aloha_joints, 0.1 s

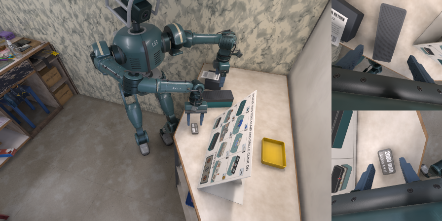R joints 94 -14 -107 65 84 -80 -75, 484 119 60, 27 -13 -95, -41 -91 1, 56. L joints 67 73 -46 120 95 -112 -68, 360 335 195, 0 0 -100, 91 -41 0, 100. Torso joints 340. Base. Camera 987 -227 830, -63 23 -74, 40 91 -6
[1.169, 1.267, -0.800, 2.097, 1.664, -1.960, -1.190, 0.91, 1.637, -0.252, -1.865, 1.131, 1.469, -1.402, -1.304, 0.51, 0.340, 0.000, 0.000, 0.000]

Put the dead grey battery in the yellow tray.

[1.169, 1.266, -0.800, 2.097, 1.664, -1.961, -1.189, 0.91, 1.597, -0.267, -1.885, 1.106, 1.443, -1.378, -1.303, 0.51, 0.340, 0.000, 0.000, 0.000]
